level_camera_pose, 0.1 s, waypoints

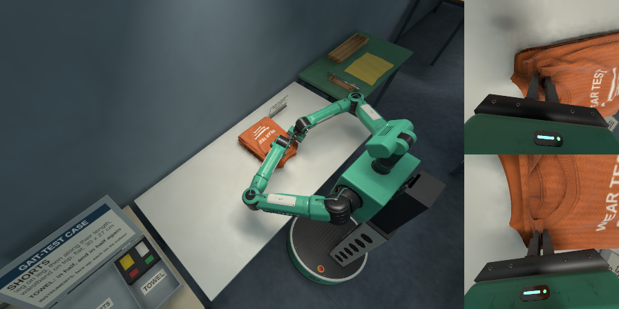R 342 1350 1018, -19 98 11, -79 -22 57, 6. L 219 1348 902, -10 97 20, -40 -23 89, 14. Base. Camera 2240, -3 82 56, 100 4 0
R585837504481598511421478557006 L555837476490597520460477589014 B500500500

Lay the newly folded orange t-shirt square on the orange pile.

R585837505481597512421478557003 L555837475490597521461477589007 B500499500
